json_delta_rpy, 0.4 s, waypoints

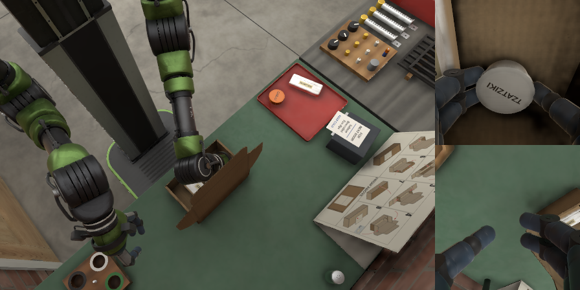R 501 -243 248, 14 8 -99, -82 57 -7, 24, tips 0 -21 145, 12 20 146, -12 20 146. L 495 39 23, 14 0 -99, -1 100 0, 43, tips 0 29 145, 12 -30 146, -12 -30 147. Base. Camera 702 -137 989, -30 24 -92, 69 72 -4

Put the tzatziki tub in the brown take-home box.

{"right": {"position": {"x": 0.4, "y": 0.6, "z": 0.1}, "rotation": {"roll": -0.1, "pitch": 0.0, "yaw": 0.0}, "grip": 0.20, "thumb": {"thumb_x": 0.0, "thumb_y": -0.3, "thumb_z": 0.1}, "index": {"index_x": 0.0, "index_y": -0.6, "index_z": -0.3}, "middle": {"middle_x": 0.0, "middle_y": -0.1, "middle_z": 0.1}}, "left": {"position": {"x": -0.6, "y": 0.3, "z": -0.2}, "rotation": {"roll": -0.2, "pitch": -0.2, "yaw": 0.4}, "grip": 0.39, "thumb": {"thumb_x": 0.0, "thumb_y": 4.3, "thumb_z": 0.4}, "index": {"index_x": 0.0, "index_y": -4.1, "index_z": 0.2}, "middle": {"middle_x": 0.0, "middle_y": -4.1, "middle_z": 0.3}}, "base": {"forward": -0.4, "left": -0.3, "turn_left": 0.0}}
